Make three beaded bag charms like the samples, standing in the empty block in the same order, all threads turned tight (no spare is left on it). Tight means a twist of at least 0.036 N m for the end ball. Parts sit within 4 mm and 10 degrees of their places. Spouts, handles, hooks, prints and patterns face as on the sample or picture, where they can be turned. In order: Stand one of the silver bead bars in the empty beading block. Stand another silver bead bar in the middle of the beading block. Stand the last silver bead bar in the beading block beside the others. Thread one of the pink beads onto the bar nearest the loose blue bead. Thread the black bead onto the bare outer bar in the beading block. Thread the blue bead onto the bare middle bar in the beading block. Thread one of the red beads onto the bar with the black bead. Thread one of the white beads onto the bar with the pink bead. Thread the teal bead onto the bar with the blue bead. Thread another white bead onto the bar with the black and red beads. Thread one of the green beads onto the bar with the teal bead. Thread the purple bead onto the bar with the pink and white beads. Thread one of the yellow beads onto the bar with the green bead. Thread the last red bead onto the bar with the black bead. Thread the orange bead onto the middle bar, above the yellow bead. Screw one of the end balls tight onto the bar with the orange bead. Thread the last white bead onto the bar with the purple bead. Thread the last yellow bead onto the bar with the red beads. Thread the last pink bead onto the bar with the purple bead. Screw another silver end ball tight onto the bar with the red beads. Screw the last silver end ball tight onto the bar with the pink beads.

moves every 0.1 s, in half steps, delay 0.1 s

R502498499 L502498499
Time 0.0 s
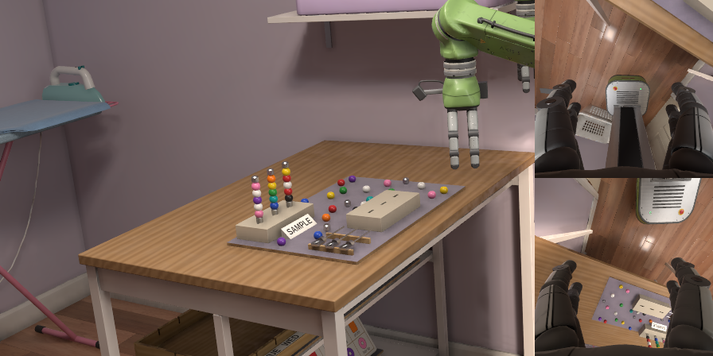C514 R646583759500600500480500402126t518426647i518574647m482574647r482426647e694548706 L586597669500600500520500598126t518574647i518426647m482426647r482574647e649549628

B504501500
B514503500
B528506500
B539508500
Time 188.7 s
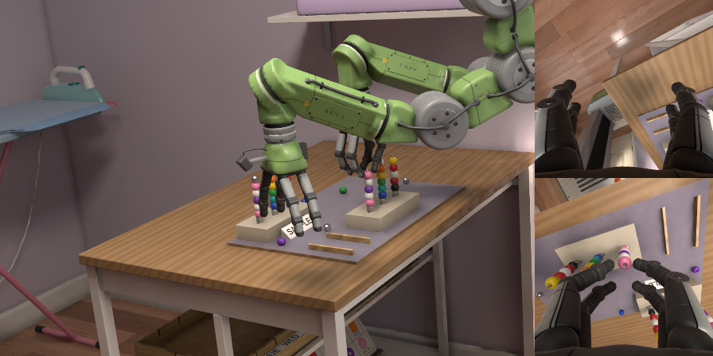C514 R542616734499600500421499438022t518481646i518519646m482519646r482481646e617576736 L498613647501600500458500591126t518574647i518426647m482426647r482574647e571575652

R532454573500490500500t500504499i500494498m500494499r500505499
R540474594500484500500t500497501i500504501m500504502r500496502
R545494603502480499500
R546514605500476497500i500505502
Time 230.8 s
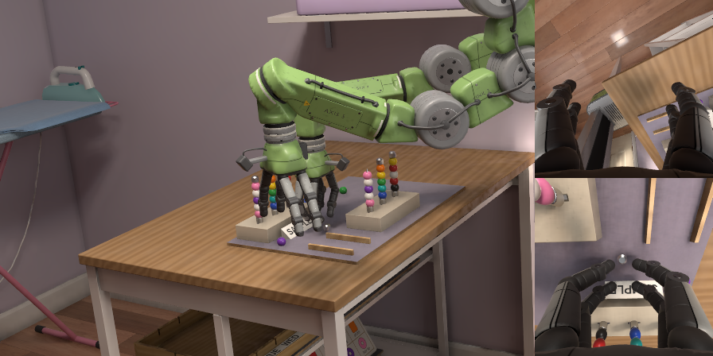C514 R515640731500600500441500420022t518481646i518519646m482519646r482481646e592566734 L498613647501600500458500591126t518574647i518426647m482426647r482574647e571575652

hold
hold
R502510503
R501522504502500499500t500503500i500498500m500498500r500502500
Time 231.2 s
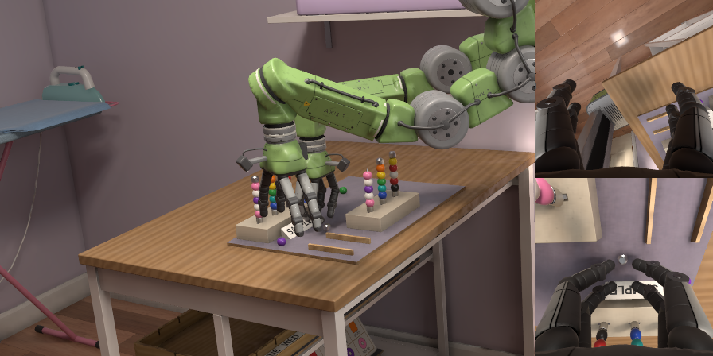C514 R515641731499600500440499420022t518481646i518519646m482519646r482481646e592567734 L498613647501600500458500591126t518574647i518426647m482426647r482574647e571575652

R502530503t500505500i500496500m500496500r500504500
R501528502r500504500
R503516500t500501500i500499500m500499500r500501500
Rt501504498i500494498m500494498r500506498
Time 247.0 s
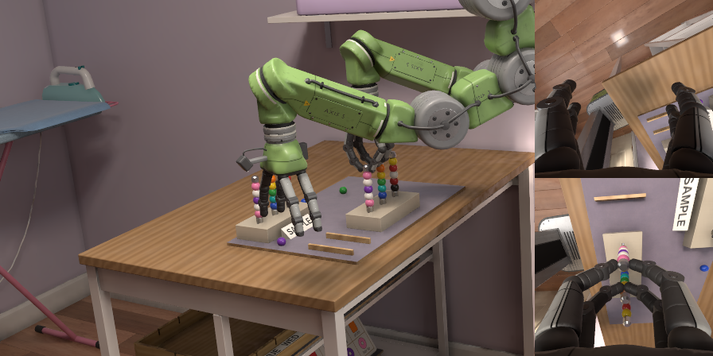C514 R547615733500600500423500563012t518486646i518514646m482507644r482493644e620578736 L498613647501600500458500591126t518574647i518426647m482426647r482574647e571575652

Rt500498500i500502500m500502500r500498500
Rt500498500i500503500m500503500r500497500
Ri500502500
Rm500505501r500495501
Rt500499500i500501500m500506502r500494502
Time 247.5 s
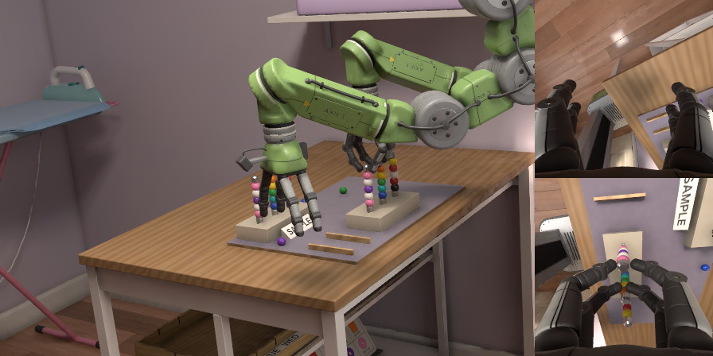C514 R547616733500600500422500563018t518483646i518517646m482510644r482490644e620578736 L498613647501600500458500591126t518574647i518426647m482426647r482574647e571575652

Rm500506502r500494502
Rt500499500m500505502r500495502
hold
Rm500502501
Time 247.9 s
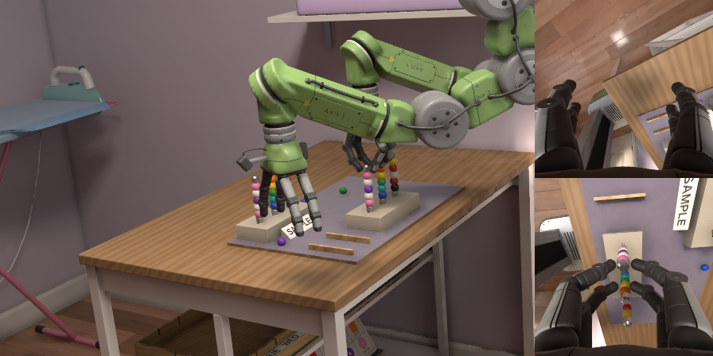C514 R547616733500600500422500563020t518482646i518518646m482517646r482483646e620578736 L498613647501600500458500591126t518574647i518426647m482426647r482574647e571575652

R503498500500494500500
R500496503500468500500m500501500
R496494505500436500500
R492494506500408500500
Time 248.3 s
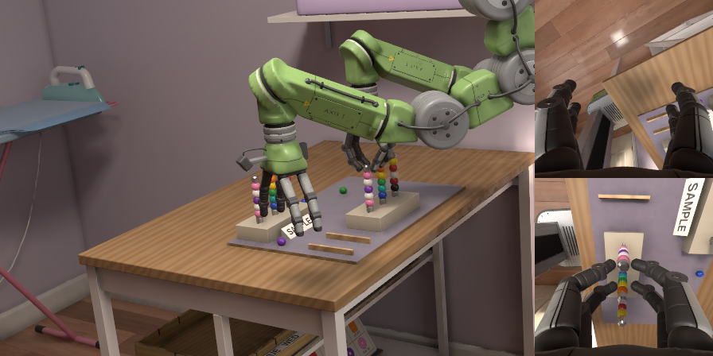C514 R546615734500600500413500550020t518482646i518518646m482518647r482482646e620577736 L498613647501600500458500591126t518574647i518426647m482426647r482574647e571575652

R486494505500394500500
R486494500500388500500
R486496498500386500500
R487498495498384501500e493474497 Le498502501
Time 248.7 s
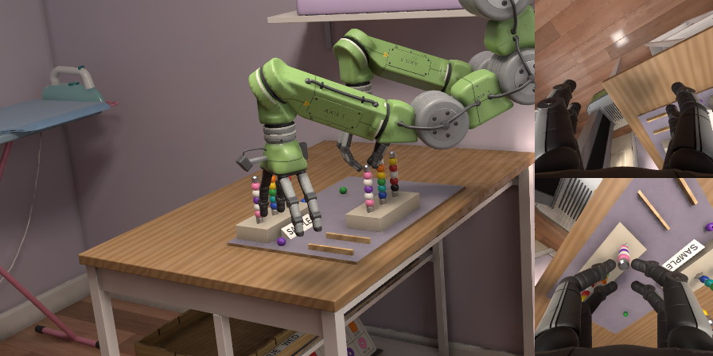C514 R543614734501600500403501476020t518482646i518518646m482518647r482482646e618573736 L498613647501600500458500591126t518574647i518426647m482426647r482574647e571575652

R489498491498384501500
R491498487500386503500
R494498485501386502500
R498498484500384500500
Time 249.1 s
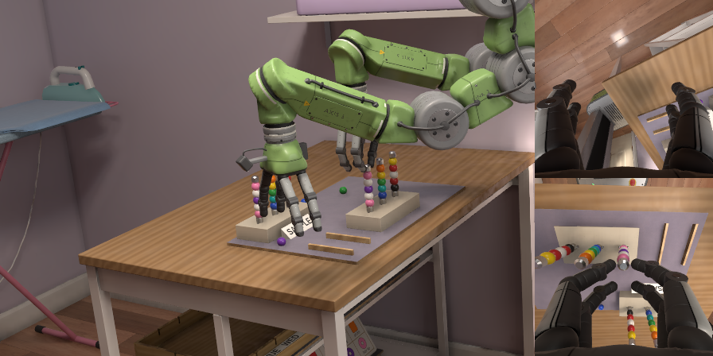C514 R540614732500600500453500412020t518482646i518518646m482518647r482482646e616568735 L498613647501600500458500591126t518574647i518426647m482426647r482574647e571575652

R501498484500384500500
R504498485500386500500
R508498484500386500500
R511498485498386501500
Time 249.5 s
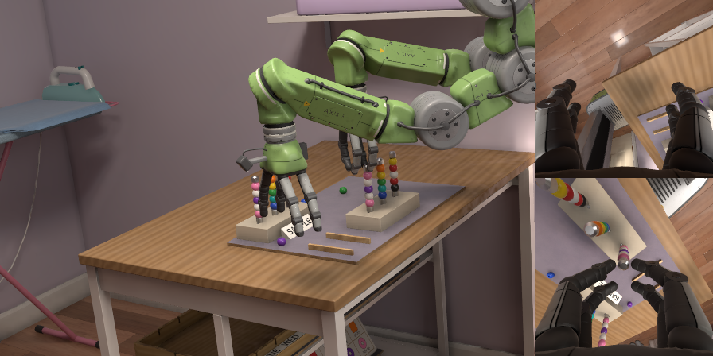C514 R540614729500600500534500406020t518482646i518518646m482518647r482482646e616564734 L498613647501600500458500591126t518574647i518426647m482426647r482574647e571575652

R515500487498384501500e512498496
R516498491501384502500e513506498
R518498494500384500500e513508498
R519498496500386500500e513508501
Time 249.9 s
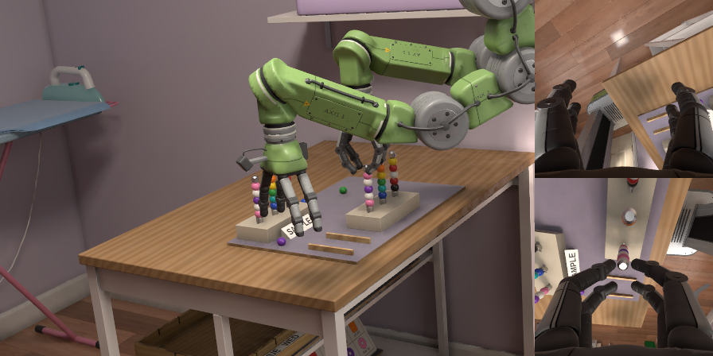C514 R543614726499600500593500463020t518482646i518518646m482518647r482482646e619563733 L498613647501600500458500591126t518574647i518426647m482426647r482574647e571575652

R520500500500386500500e514508502
R520498503500384500500e514508502
R519498509500384500500e512506503
R515502511500386500500e512506503
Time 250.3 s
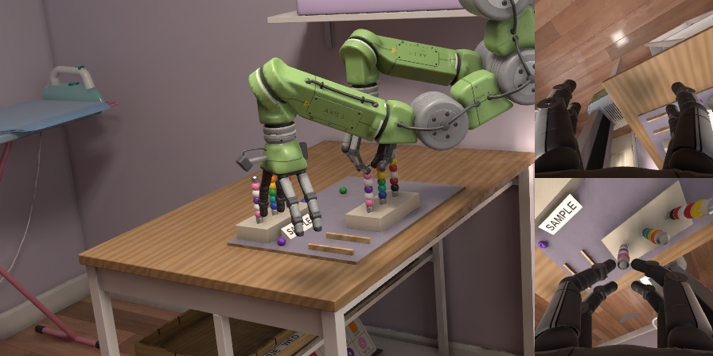C514 R546614726500600500590500544020t518482646i518518646m482518647r482482646e622565734 L498613647501600500458500591126t518574647i518426647m482426647r482574647e571576652

R514504512500388500500e510506503
R512506513500398500500e508504504
R509504513500416500500t500502500i500498500m500497500r500502500e505506504
R506502508500450500500m500497499r500503499e501506502
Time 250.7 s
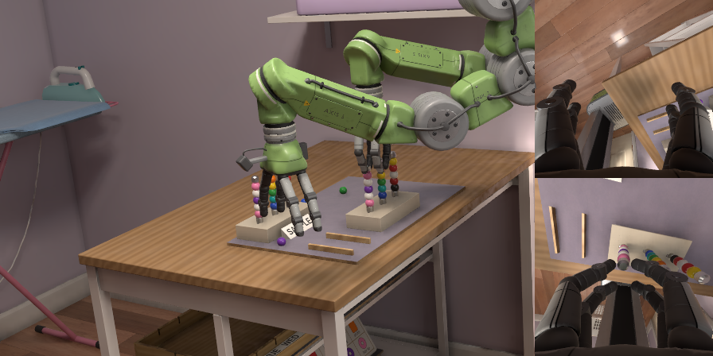C514 R549615729500600500534500594020t518482646i518518646m482518647r482482646e624566734 L498613647501600500458500591126t518574647i518426647m482426647r482574647e571576652

Rt500505498i500493497m500492497r500508497e498504501
Rt500503500i500497500m500498500r500502500
Rt500502499i500497499m500497499r500503499
Rt500505498i500493498m500494498r500506498
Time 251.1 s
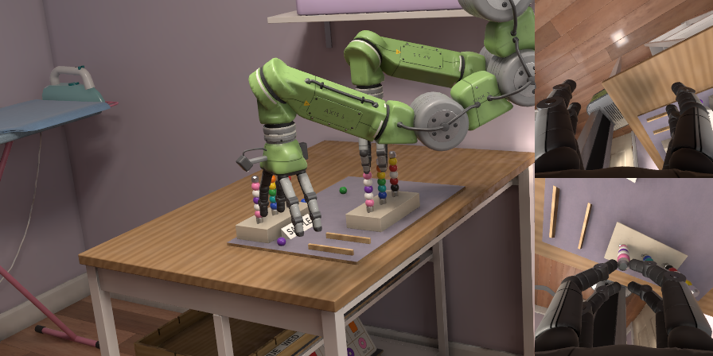C514 R549615729500600500520500598013t518485646i518515646m482513645r482487645e624567735 L498613647501600500458500591126t518574647i518426647m482426647r482574647e571576652

Ri500492497
Rt500505498m500494498r500506498
hold
Rt500505499i500492498
hold
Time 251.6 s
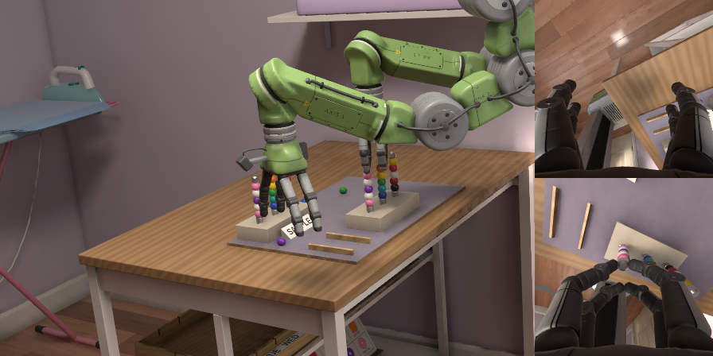C514 R549615729500600500520500598011t518486646i518513645m482507643r482493643e624567735 L498613647501600500458500591126t518574647i518426647m482426647r482574647e571576652

Rm500498500
Rt500507498i500492497r500502500
R502500499500504500500
R499500496500532500500
R499500491500566500500
R496498488500592500500
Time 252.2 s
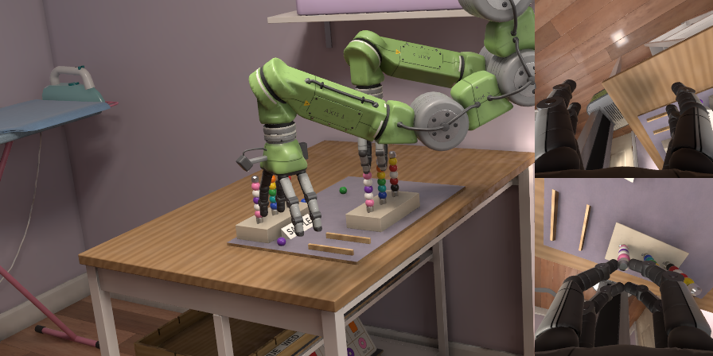C514 R549615729500600500529500596011t518486646i518513646m482507644r482493644e624567735 L498613647501600500458500591126t518574647i518426647m482426647r482574647e571576652

R492500486501608502500
R488500487501614502500
R486500490498616501500
R485500496498616501500
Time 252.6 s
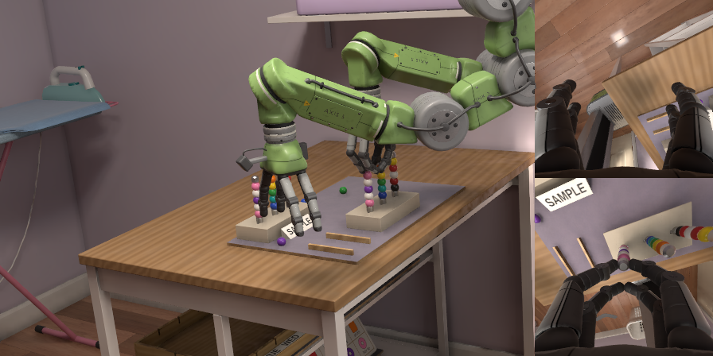C514 R547615726500600500586500551011t518486646i518513646m482507644r482493644e621571733 L498613647501600500458500591126t518574647i518426647m482426647r482574647e571576652

R484500499500616500500
R484498502500616500500
R485498506500616500500
R485500510500616500500e482504503
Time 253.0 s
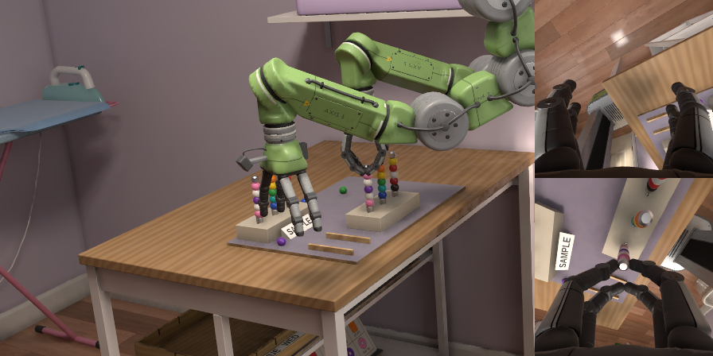C514 R543615725500600500595500470011t518486646i518513646m482507644r482493644e616575733 L498613647501600500458500591126t518574647i518426647m482426647r482574647e571576652

R488500514500616500500e488496504
R492498516500616503500e492496503
R496498518500616503500e495500503
R498500518500616500500e496500505
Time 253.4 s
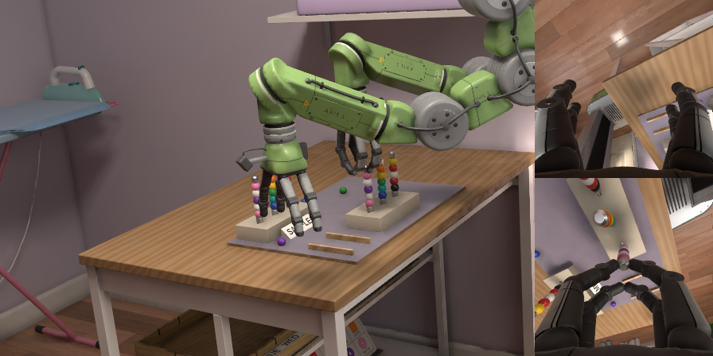C514 R540615728500600501541501409011t518486646i518513646m482507644r482493644e614575733 L498613647501600500458500591126t518574647i518426647m482426647r482574647e571576652

R502500520500616500500e499500506
R507500520500616500500e503500505
R512500516500618500500e508500504
R515500514500618500500e509502506
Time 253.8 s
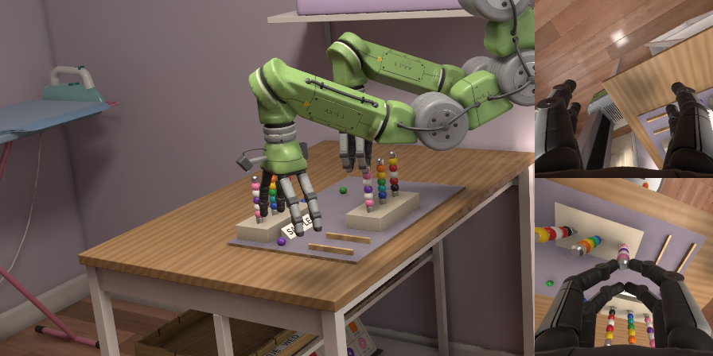C514 R540615732500600501459501409011t518486646i518513646m482507644r482493644e613575735 L498613647501600500458500591126t518574647i518426647m482426647r482574647e571576652

R517500513498616501500e512502506
R518500512501616502500e513504505
R520500508500616500500e515502504
R521500502500616500500e517498500 Le500502500
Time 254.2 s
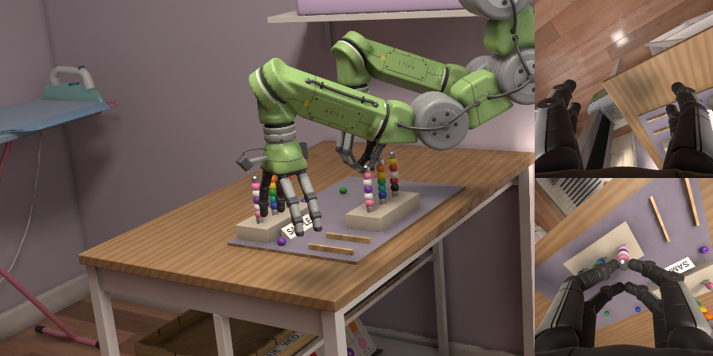C514 R542615734500600500404500471011t518486646i518513646m482507644r482493644e616576736 L498613647501600500458500591126t518574647i518426647m482426647r482574647e571575652

R520500498500614500500e514506500
R518500494500602500500e510512497
R514500495500584500500t500505498i500493497
R509500496500550500500t500502500i500498500m500499500r500501500
